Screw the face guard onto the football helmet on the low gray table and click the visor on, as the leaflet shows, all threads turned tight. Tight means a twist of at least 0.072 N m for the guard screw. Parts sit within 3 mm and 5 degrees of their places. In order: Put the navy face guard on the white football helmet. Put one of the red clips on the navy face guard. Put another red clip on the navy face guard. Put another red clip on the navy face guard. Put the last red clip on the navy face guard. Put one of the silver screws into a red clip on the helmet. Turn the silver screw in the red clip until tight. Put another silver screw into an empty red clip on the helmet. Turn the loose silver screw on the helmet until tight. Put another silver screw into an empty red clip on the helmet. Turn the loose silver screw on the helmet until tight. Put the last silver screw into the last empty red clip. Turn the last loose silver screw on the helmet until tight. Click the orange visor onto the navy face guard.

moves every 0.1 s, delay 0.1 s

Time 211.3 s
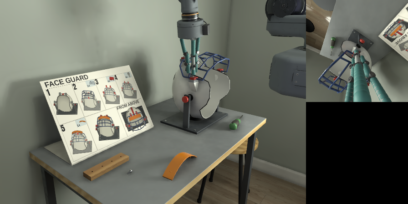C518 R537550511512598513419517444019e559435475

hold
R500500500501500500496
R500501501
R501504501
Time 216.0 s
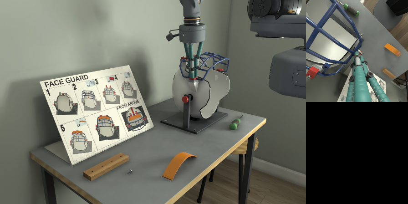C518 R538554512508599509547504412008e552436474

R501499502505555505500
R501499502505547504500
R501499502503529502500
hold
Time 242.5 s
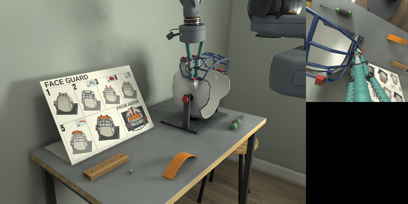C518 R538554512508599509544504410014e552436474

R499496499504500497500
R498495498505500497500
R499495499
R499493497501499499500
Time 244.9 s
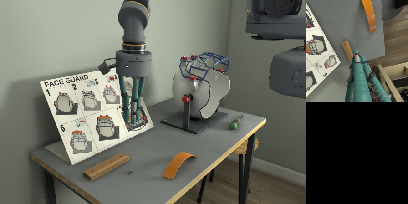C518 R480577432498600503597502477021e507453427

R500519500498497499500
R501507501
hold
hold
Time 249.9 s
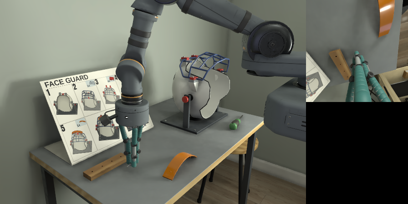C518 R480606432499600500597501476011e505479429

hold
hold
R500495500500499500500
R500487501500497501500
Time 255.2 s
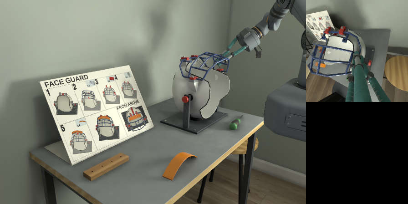C518 R575550559423564498485484598011e628480507

R499502500
R499503500
R500500500
hold
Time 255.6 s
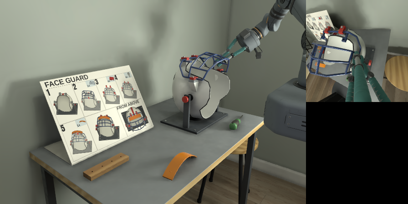C518 R575551559423564498485484598011e628480507

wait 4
R499500500
hold
R500501500
R500502500
R500503500
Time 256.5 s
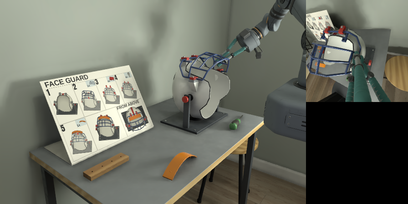C518 R575551560423564498485484598011e628481507

R500502499
R500502499
R500502500
R500502500
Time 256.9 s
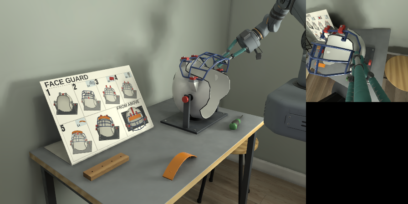C518 R576552559423564498485484598011e628481507

hold
R501501500
R501502500
hold
hold
hold
R502502500
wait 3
R502501500
hold
hold
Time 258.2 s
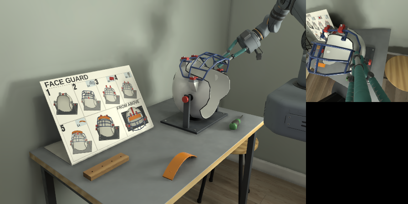C518 R576552559423564498485484598011e629481507

hold
hold
R502502500
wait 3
R503502499
hold
R504501499
hold
R504502499
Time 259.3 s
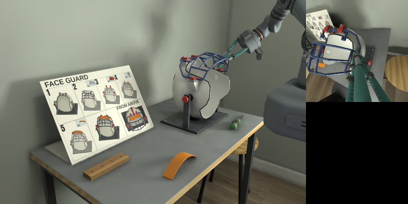C518 R576552559423564498485484598011e629481507

R504502499
R505502499
hold
R505501499
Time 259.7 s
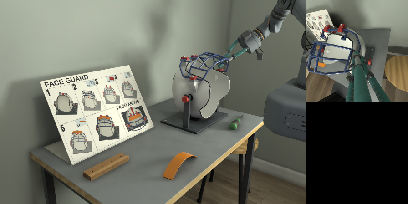C518 R577552559423564498485484598011e629481507

hold
hold
hold
hold
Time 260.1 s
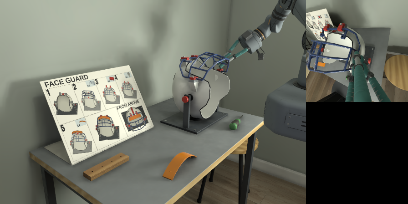C518 R578552559423564498485484598011e630481507

R500500500
R499500500500500500510
R499500500500500500508
hold
hold
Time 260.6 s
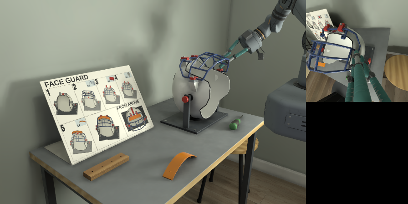C518 R578552559423564498485484598019e630481507

hold
R500499500
R501497501
R504492501501499498500
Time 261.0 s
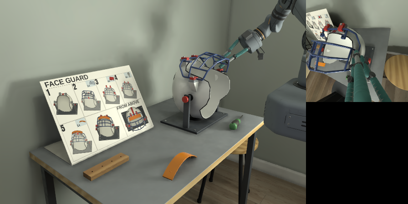C518 R578552559423564498485484598019e630481507

R506487500502497495500
R508484499504492489500
R508484499506488482500
R506488500507485477500
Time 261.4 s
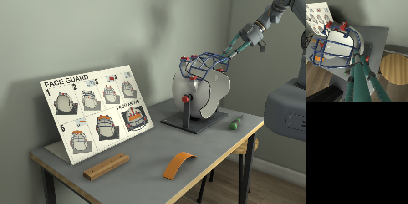C518 R582545559439579494469482593019e626476506

R502494500506483475500
R498503501504481475500
R494511501503481476500
R492515500502483478500
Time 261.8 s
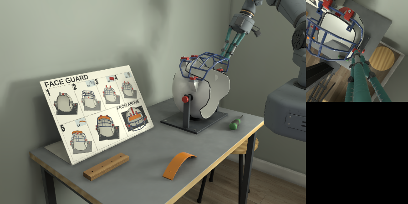C518 R581545559469594489443491582019e610479509

R493514499501486482500
R495509499500491489500
R498505500500495495500
hold
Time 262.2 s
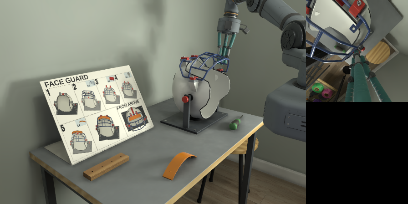C518 R579549559488598486431501572019e598483512

hold
hold
hold
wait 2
R499502500500500500496
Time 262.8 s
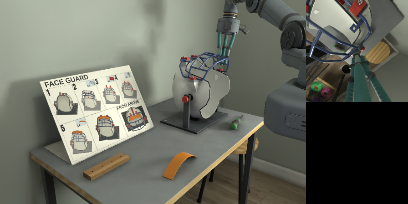C518 R579550559488598486431502572019e598484512

R499504500
R499507499
R498509499
R498507499
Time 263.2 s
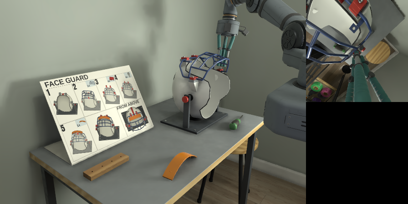C518 R578553559488598486431502572015e598483512

hold
R500501500
hold
hold
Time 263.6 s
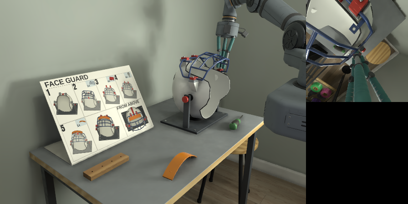C518 R578553559488598486430502572015e599483512

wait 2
R499502500
R499504500
R500506500
R500500500
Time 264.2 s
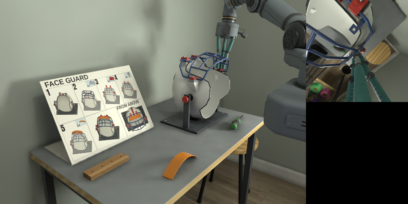C518 R578554559488598487431501572015e599483511

hold
hold
hold
hold
hold
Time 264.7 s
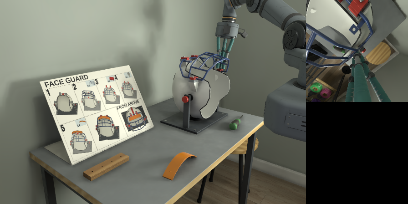C518 R578554559488598486430502572015e599483512

R501500499502500498492
R501500499504503495500
R500499499502518495500
R500499500498498502500
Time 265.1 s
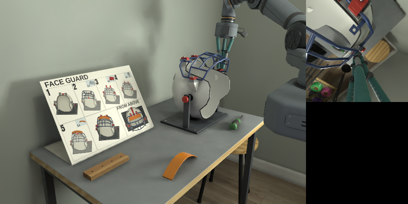C518 R578554559492599491439503579009e598479509

hold
hold
hold
hold
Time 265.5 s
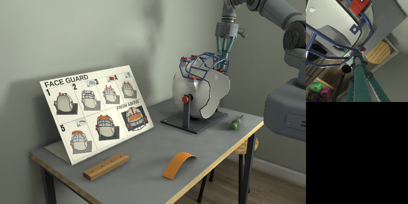C518 R578554559490599487430502572008e598482511

R500500500503497499504
R500500500505495498500
R500500500504494499500
R500500500501497500495
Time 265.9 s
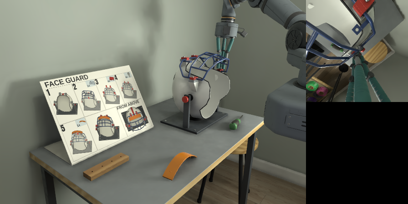C518 R578554559492599492426500567013e599478508

R500500501498514499500
R500500500497534497500
R500500500496547496500
R500500500495552496500
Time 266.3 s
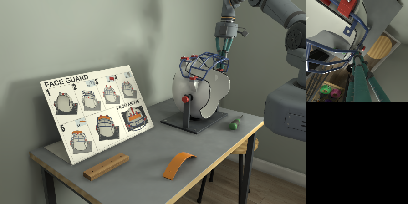C518 R578554558492599492461505592008e598478508

R500499501495554495497e500503501
R500499501495554495500
R500499501496554495500
R500499501496555495500
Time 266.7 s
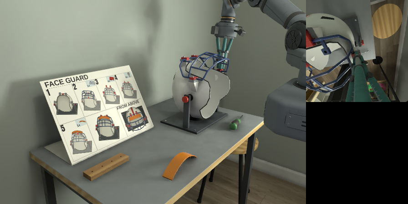C518 R578554558492599491540511591008e598478508

R500499501496555495500
R500499501495554496500
R500499501495555496500
R500499501496554495500
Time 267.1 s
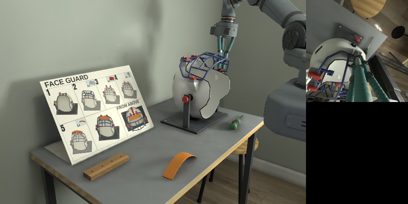C518 R578554558492599491597510521008e597477508

R500499501496554495500
R500499501496555495500e501500500
R500499501495554496500
R500499501495554496500
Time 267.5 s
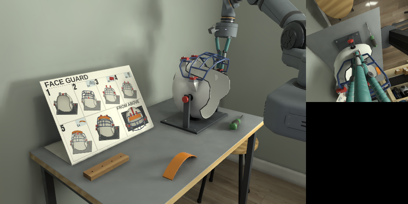C518 R578554558492599491587503451008e597477508

R500499501496555495500
R500499501496555495500
R500499501496554495500
R500499501495554495500
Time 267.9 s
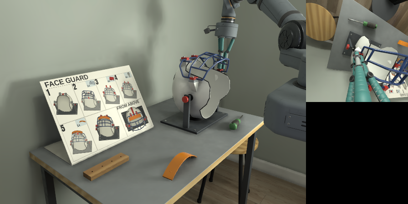C518 R578554558492599491523493403008e595476508

R500499501495555495500
R500499501495555495500
R500499501496554495500
R500499501496554495500
